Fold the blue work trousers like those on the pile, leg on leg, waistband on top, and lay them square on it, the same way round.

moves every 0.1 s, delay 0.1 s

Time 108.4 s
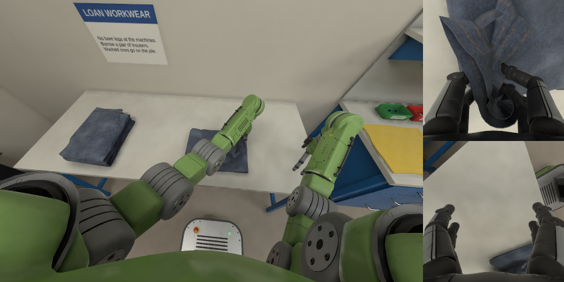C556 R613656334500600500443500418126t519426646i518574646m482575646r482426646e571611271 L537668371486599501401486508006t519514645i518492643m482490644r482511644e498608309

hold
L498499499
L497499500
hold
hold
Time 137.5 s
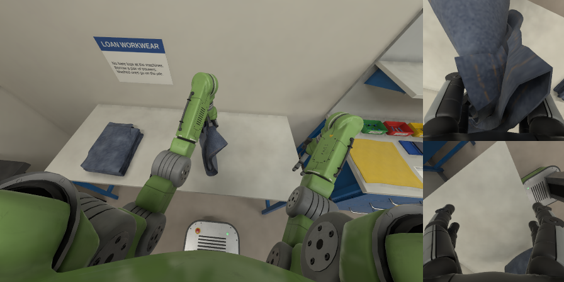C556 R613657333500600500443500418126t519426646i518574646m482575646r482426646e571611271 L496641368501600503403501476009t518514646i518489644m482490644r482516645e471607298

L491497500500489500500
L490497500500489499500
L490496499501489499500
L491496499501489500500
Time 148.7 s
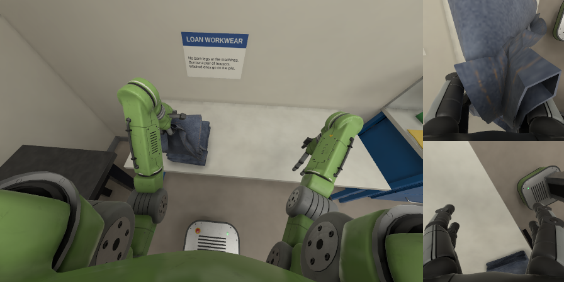C556 R613656334500600500443500418126t519426646i518574646m482575646r482426646e571611271 L459617354503590543489543411009t518514646i518490644m482490644r482515645e455617274

hold
hold
hold
hold
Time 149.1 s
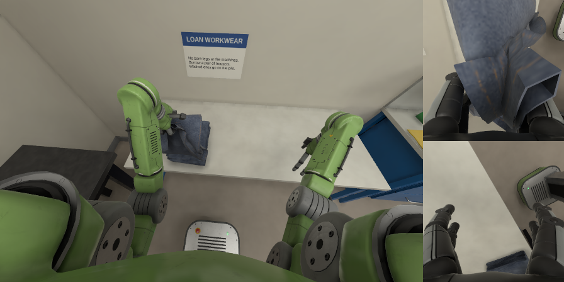C556 R613656334500600500443500418126t519426646i518574646m482575646r482426646e571611271 L459617354503590543489543411009t518514646i518490644m482490644r482515645e455617274

hold
hold
hold
L499501495
L499505492
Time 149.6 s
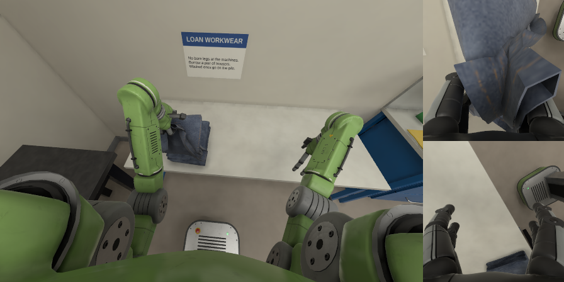C556 R613656334500600500443500418126t519426646i518574646m482575646r482426646e571611271 L459617354503590543489543411009t518514646i518490644m482490644r482515645e455617274

L499510491e499508489
L499513491e499509487
Re501500501 L499513492500500499500e499510489
L499512495
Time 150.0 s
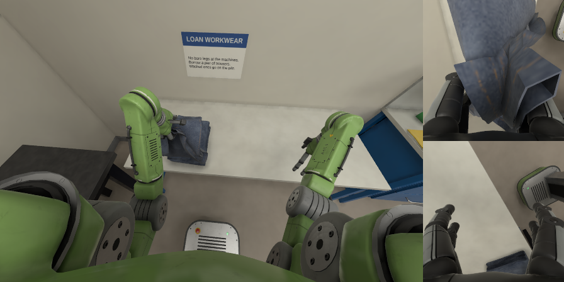C556 R613656334500600500443500418126t519426646i518574646m482575646r482426646e571610271 L459623351504590543489543411009t518514646i518490644m482490644r482515645e455621269

L499509500499500499500
L499508504498500500500e500498502
L500507509497500500500e500494506
L501506512497499500500
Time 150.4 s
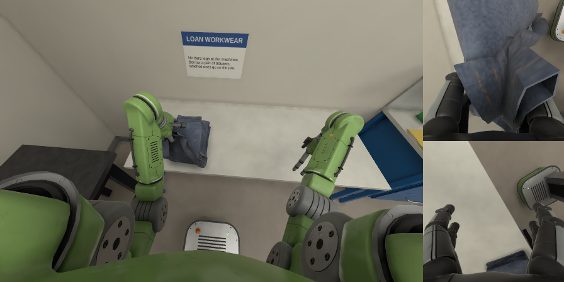C556 R613656334500600500442500418126t519426646i518574646m482575646r482426646e571611271 L459628352504591541489541410009t518514646i518490644m482490644r482515645e455623269

L501505514497499500500
L501505516497500500500
L501505518497500499500
L501504518497500500500
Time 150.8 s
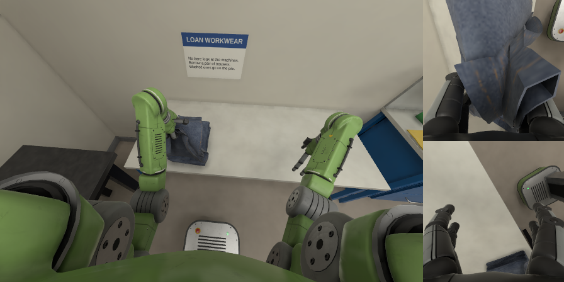C556 R613657334500600500442500418126t519426646i518574646m482575646r482426646e571611271 L459632359503593536489536407009t518514646i518490644m482490644r482516645e455621275

L501505517497499500500
L501505516497499500500
L501506515497500500500
L501506514498500500500
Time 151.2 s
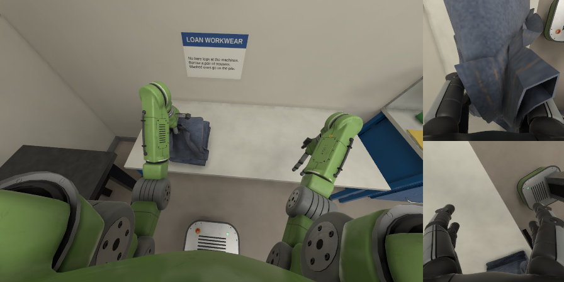C556 R613657333500600500443500418126t519426646i518574646m482575646r482426646e571611271 L460635367503595530489531405009t518514646i518490644m482490644r482516646e455619283

L501507513498499500500r500466481
L501507512498499500500
L501506513498500499500
L501507513498500499500
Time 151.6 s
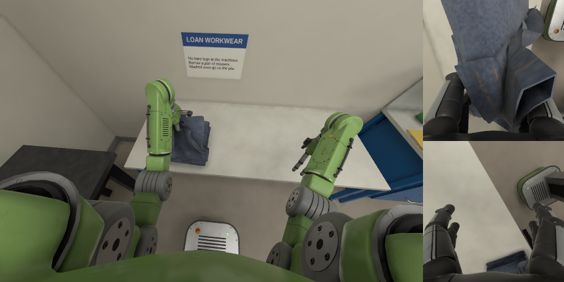C556 R613657333500600500443500418126t519426646i518574646m482575646r482426646e571611271 L460639373502596526489527404009t518514646i518490644m482490644r482516646e456619289

L500507513498500500500
L500507512498500500500
L501507512498499500500
L501508512498499500500
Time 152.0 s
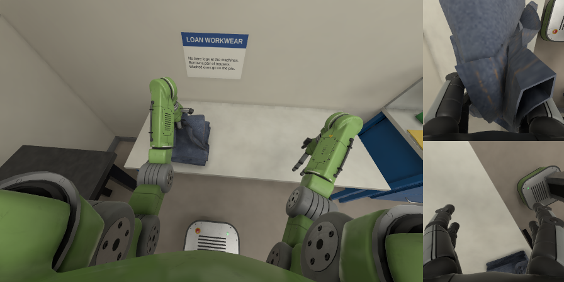C556 R613657333500600500443500418126t519426646i518574646m482575646r482426646e571611270 L461643378503597523488523403009t518514646i518490644m482490644r482516646e456618295

L501508513498500500500
L501508513498500500500
L500507512498500500500
L501508512498499500500
